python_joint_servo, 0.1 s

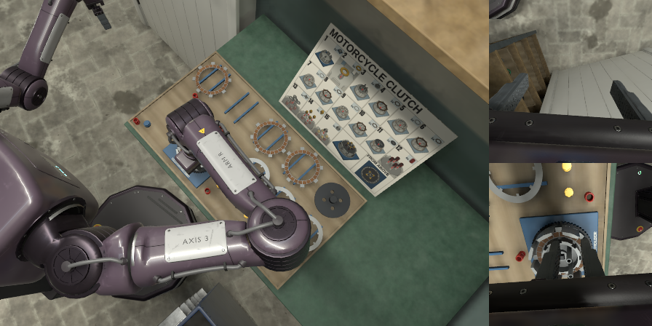R joints 101 49 -116 127 -71 -5 85, 358 -178 129, 0 0 -100, -99 17 0, 27. L joints 25 12 8 86 18 -113 -59, 545 371 127, 0 0 -100, 50 87 0, 110. Torso joints 834. Base. Camera 221 -412 1056, 21 15 -97, 60 -80 1
right.servo_j([1.757, 0.855, -2.024, 2.209, -1.241, -0.089, 1.485])
right.gripper.move(0.027)
left.servo_j([0.441, 0.207, 0.138, 1.493, 0.312, -1.975, -1.027])
left.gripper.move(0.110)
torso.move(0.834)
base.move(0.000, 0.000, 0.000)

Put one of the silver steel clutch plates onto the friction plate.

right.servo_j([1.720, 0.978, -2.080, 2.134, -1.196, -0.134, 1.283])
left.servo_j([0.442, 0.207, 0.138, 1.492, 0.312, -1.975, -1.027])
